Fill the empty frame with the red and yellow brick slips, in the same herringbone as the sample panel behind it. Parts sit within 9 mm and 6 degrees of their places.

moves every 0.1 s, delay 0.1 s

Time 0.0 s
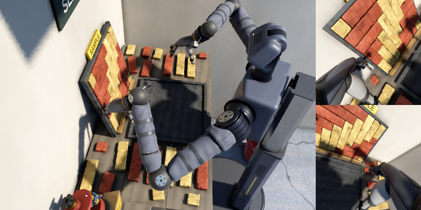C549 R534723521500600500413500549096t515488623i521606624m504606625r487607622l472604602e597686578 L464742443500600500587500451096t515512623i521394624m504394625r487393622l472396602e507742371

hold
R500498500 L500498500
R500493500e500493500 L500493500e500493500
R500487500e500486500 L500487500e500486500
R500481500e500481500 L500481500e500481500
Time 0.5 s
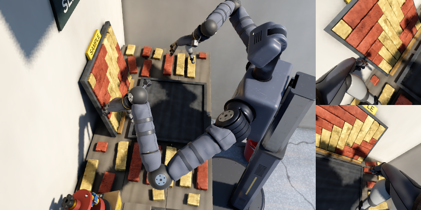C549 R534721521500600500413500549096t515488623i521606624m504606625r487607622l472604602e597685578 L464740443500600500587500451096t515512623i521394624m504394625r487393622l472396602e507741371

R501476500e500479500 L501476500e499479501
R501473500e500477499 L501473500e498476502
R500476500e500478499 L500476500e499478501
R500479500e500479500 L500479500e500480500
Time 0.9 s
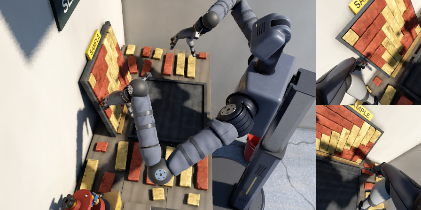C549 R534710521500600500413500549096t515488623i521606624m504606625r487607622l472604602e597676577 L464729443500600500587500451096t515512623i521394624m504394625r487393622l472396602e506732371

R500480500e500479500 L500480500e500479500
R500480500e500479500 L500480500e500479500
R501480500e500479500 L500479500e500480500
R501479500e500479500 L500479500e500479500
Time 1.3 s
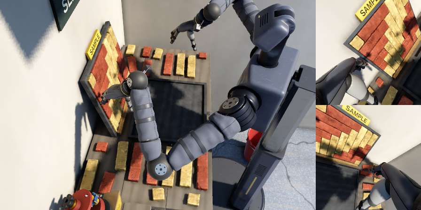C549 R534702521500600500413500549096t515488623i521606624m504606625r487607622l472604602e597667577 L464720443500600500587500451096t515512623i521394624m504394625r487393622l472396602e506723371

R500480500e500480500 L500480500e501479499
R500480500e499480500 L501480500e501479499
R500479499e500478500 L501478500e500479500
R500479499e500478500 L500478500e500479500
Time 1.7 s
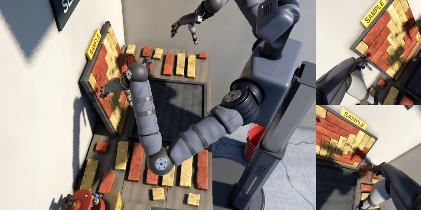C549 R534694521500600500413500549096t515488623i521606624m504606625r487607622l472604602e597658577 L464712443500600500587500451096t515512623i521394624m504394625r487393622l472396602e506714371

R500479500e500479500 L500480500e500479499
R500482500e500481501 L500483500e502481498
R500488500e500485501 L500488500e503485498
R500495500
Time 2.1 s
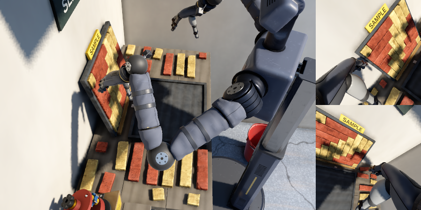C549 R534685521500600500413500549096t515488623i521606624m504606625r487607622l472604602e597649577 L464704443500600500587500451096t515512623i521394624m504394625r487393622l472396602e506705371

hold
hold
hold
hold
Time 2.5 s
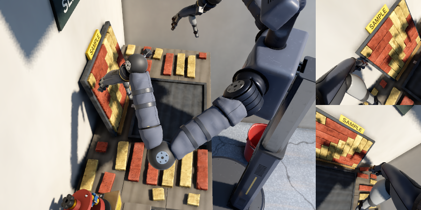C549 R534684521500600500413500549096t515488623i521606624m504606625r487607622l472604602e597647578 L464703443500600500587500451096t515512623i521394624m504394625r487393622l472396602e507703371

R501499500
B500500495
B500500486
B500500475
R501500502 B500500465
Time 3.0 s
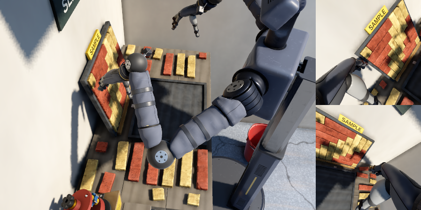C549 R535684522500600500414500550096t515488623i521606624m504606625r487607622l472604602e599647578 L464703445500600500586500450096t515512623i521394624m504394625r487393622l472396602e506703372

L501499502 B500500455
L501499502 B500500446
B500500438
R501500501 B500500432
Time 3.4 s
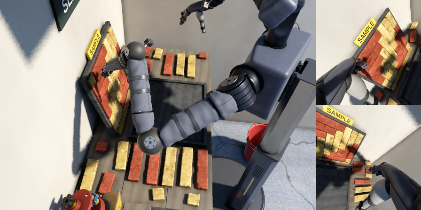C549 R545684532500600500421500561096t515488623i521606624m504606625r487607622l472604602e616647579 L465703465500600500579500439096t515512623i521394624m504394625r487393622l472396602e497703388

L501499501 B500500427
B500500423
B500500420
B500500419
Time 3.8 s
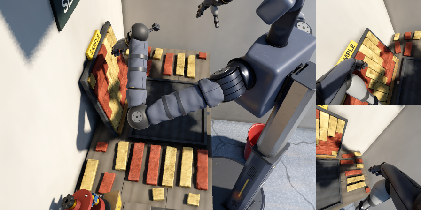C549 R565684546500600500436500577096t515488623i521606624m504606625r487607622l472604602e645647576 L472702497500600500564500423096t515512623i521394624m504394625r487393622l472396602e486703415

B500500420
R501499499 B500500422
B500500425
B500500430
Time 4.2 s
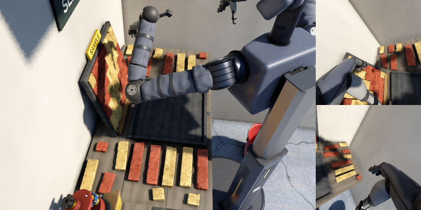C549 R590684555500600500456500590096t515488623i521606624m504606625r487607622l472604602e674647566 L488702531500600500544500410096t515512623i521394624m504394625r487393622l472396602e482703447

B500500436
B500500443
L499500499 B500500452
R498500500 B500500461
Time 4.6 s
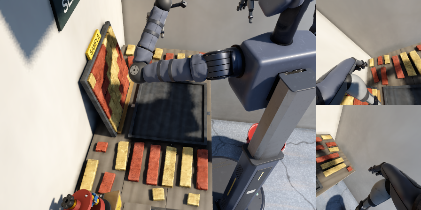C549 R612684558500600500474500597096t515488623i521606624m504606625r487607622l472604602e696647553 L507702554500600500526500403096t515512623i521394624m504394625r487393622l472396602e485703474

B500500471
L498500499 B500500481
hold
L498500499 B508500496
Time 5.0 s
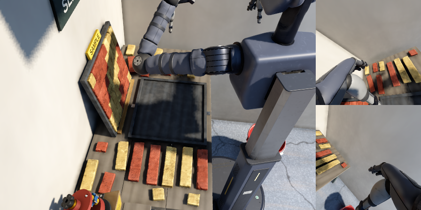C549 R622684559500600500483500599096t515488623i521606624m504606625r487607622l472604602e705647545 L517702564500600500517500401096t515512623i521394624m504394625r487393622l472396602e487703486

R498499499 L499500499 B522500493
B537500486
B548499482
R501504509 B553499479
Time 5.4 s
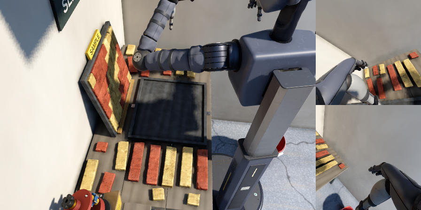C549 R622683562500600501485499599096t515488623i521606624m504606625r487607622l472604602e706647551 L518701569500600501515501401096t515512623i521394624m504394625r487393622l472396602e487703496

B553499480
B547499483
B535499487
B519500493
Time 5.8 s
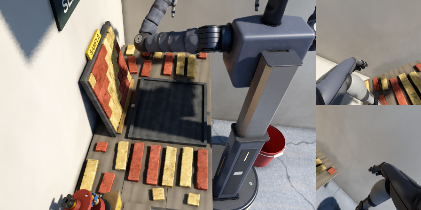C549 R626684587500600499491501600096t515488623i521606624m504606625r487607622l472604602e709647568 L522703600500600499509499400096t515512623i521394624m504394625r487393622l472396602e487703526

B506500500
B500500507
B499500515
B500500523
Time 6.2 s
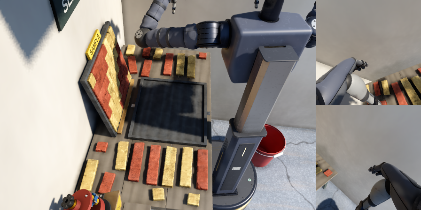C549 R627684593500600500492500600096t515488623i521606624m504606625r487607622l472604602e709647572 L523702607500600500508500400096t515512623i521394624m504394625r487393622l472396602e487703532

L498501502 B501500530
R498501503 B501500537
B501500544
B501500551
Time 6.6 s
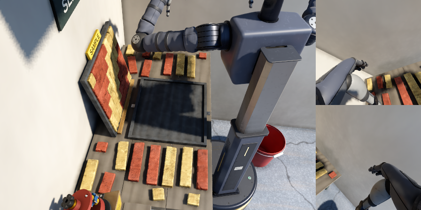C549 R617684594500600500484500599096t515488623i521606624m504606625r487607622l472604602e701647580 L513702600500600500516500401096t515512623i521394624m504394625r487393622l472396602e483703521

L500499497 B501500557
B501500562
L499501500 B502500567
B502500571
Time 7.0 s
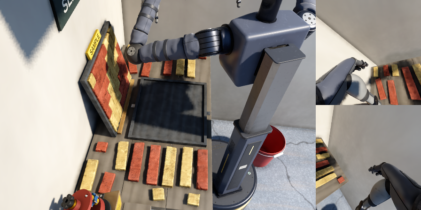C549 R599684593500600500468500595096t515488623i521606624m504606625r487607622l472604602e684647594 L495702581500600500532500405096t515512623i521394624m504394625r487393622l472396602e479703499

R499500500 B502500575
B502500578
B502500581
B502500583
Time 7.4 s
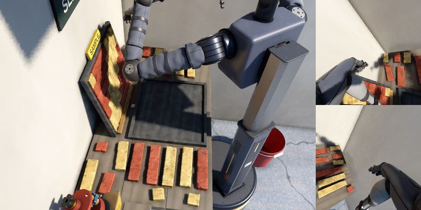C549 R574684589500600500447500585096t515488623i521606624m504606625r487607622l472604602e657647608 L476702554500600500553500415096t515512623i521394624m504394625r487393622l472396602e478703470

B502500585
B502500585
B502500585
L501499499 B502500583
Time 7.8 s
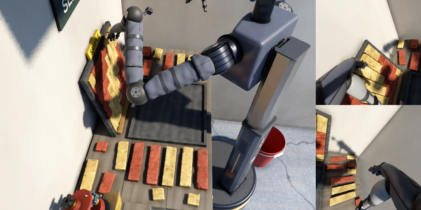C549 R552684578500600500430500571096t515488623i521606624m504606625r487607622l472604602e624647616 L463702522500600500570500429096t515512623i521394624m504394625r487393622l472396602e486703437

B502500582
B502500579
B502500576
B502500572
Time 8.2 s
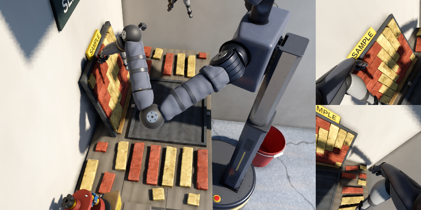C549 R528684559500600500413500549096t515488623i521606624m504606625r487607622l472604602e592647615 L458702481500600500587500451096t515512623i521394624m504394625r487393622l472396602e501703408

B502500568
B502500563
B501500558
L500500501 B501500552
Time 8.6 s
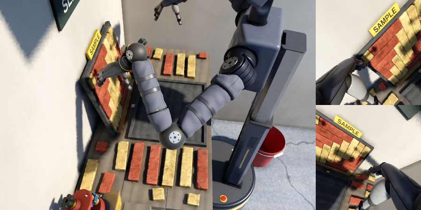C549 R515684543500600500405500533096t515488623i521606624m504606625r487607622l472604602e565647609 L461702453500600500595500467096t515512623i521394624m504394625r487393622l472396602e518703388

B501500545
B501500538
B501500531
R501500502 B501500524
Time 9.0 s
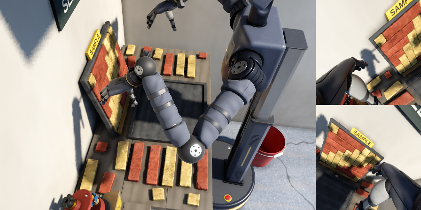C549 R507684526500600500401500517096t515488623i521606624m504606625r487607622l472604602e548647601 L468702429500600500599500483096t515512623i521394624m504394625r487393622l472396602e533703376

L500500502 B500500516
B500500509
hold
L500499501
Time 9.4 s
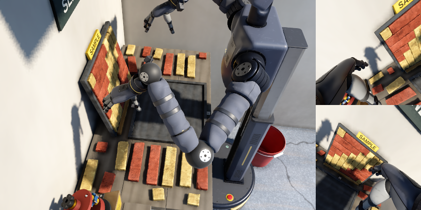C549 R505684521500600500401500512096t515488623i521606624m504606625r487607622l472604602e542647598 L471703422500600500599500488096t515512623i521394624m504394625r487393622l472396602e538703372

hold
hold
hold
hold
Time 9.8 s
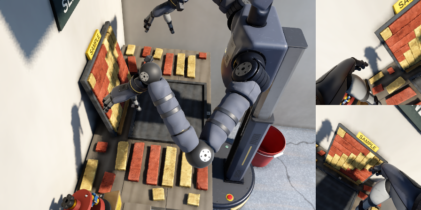C549 R505684521500600500401500511096t515488623i521606624m504606625r487607622l472604602e541647598 L471702422500600500599500488096t515512623i521394624m504394625r487393622l472396602e538703372

hold
Li501500500r500508501l500501501
Li502500500m501500500r500538496l502520507
Lm502500500r502563471l505552499
Li502500500r502555450l507563472
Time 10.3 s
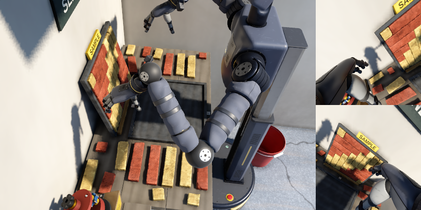C549 R505684521500600500401500512096t515488623i521606624m504606625r487607622l472604602e542647598 L471702423500600500599500488096t515512623i522395624m504394625r487405623l472400604e538703372

Lr502529450l505544452
Lr501506471l502515459
Ll500500480
hold
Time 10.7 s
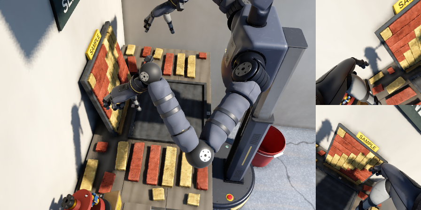C549 R505684521500600500401500512096t515488623i521606624m504606625r487607622l472604602e542647598 L471702422500600500599500488096t515512623i524395624m506394625r489460569l478462565e538703372

L499501501r500500498l501500498
L496505503501500501500e499507504
L489514506502501502500e499517511
L483525508502501502500e499528518
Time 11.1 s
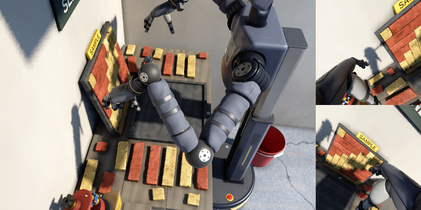C549 R505684521500600500401500512096t515488623i521606624m504606625r487607622l472604602e542647598 L470704423499600501599501488096t515512623i524395624m506394625r490460566l479461560e538704373

L479536510502501503500e502538525
L478548510502500503500e507547532
L481558508502498502500e515551537
L488566504501496501500e522551539
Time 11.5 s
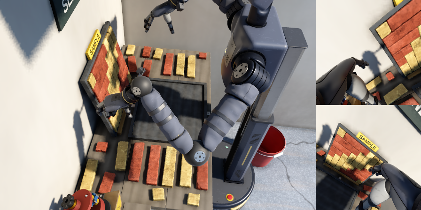C549 R505684521500600500401500512096t515488623i521606624m504606625r487607622l472604602e542647598 L461721427496600505599505488096t515512623i524395624m506394625r490460566l479461560e539720383

L496571499499495499500e529548540
L504572496497495497500e532542539
L510566496497495496500e532533534
L513553496497496496500e527524527
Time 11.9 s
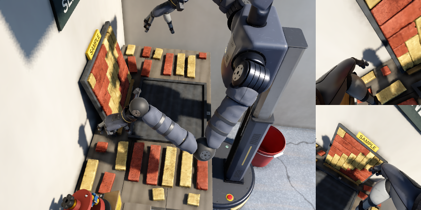C549 R505684521500600500401500512096t515488623i521606624m504606625r487607622l472604602e542647598 L460751427499600503600502494096t515512623i524395624m506394625r490460566l479461560e550740400

L511535496497497497500e519515518
L506517498e510507509
L502505500
hold
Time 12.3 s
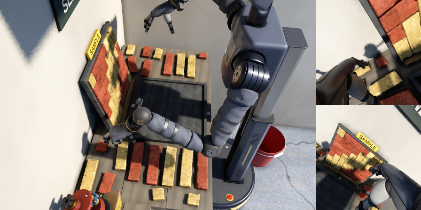C549 R505684521500600500401500512096t515488623i521606624m504606625r487607622l472604602e542647598 L464764426502600500600498498096t515512623i524395624m506394625r490460566l479461560e558747409

L500500500
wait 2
Ri501500500r500492501l500499501
Ri502500500m501500500r500462496l502480507
Rm502500500r502437471l505448499
Ri502500500m502500500r502445450l507437472
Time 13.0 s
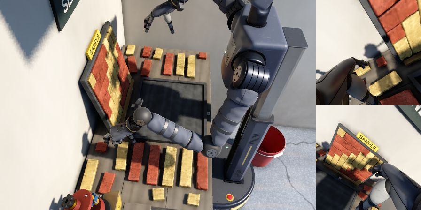C549 R505684521500600500401500512096t515488623i522605624m504606625r487595623l472600604e542647598 L464764426502600500600498498096t515512623i524395624m506394625r490460566l479461560e559747409

Rr502471450l505456452
Rr501494474l502485459
Rl500500480
Rr501500498
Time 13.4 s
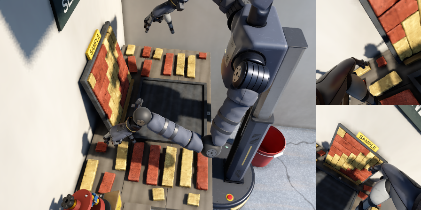C549 R505684521500600500401500512096t515488623i524605624m506606625r489540572l479537571e542647598 L464764426502600500600498498096t515512623i524395624m506394625r490460566l479461560e559747409

Rl501500498
R501502498498500499500r500500498
R503504494496499497500r500500498
R506507490493498495500
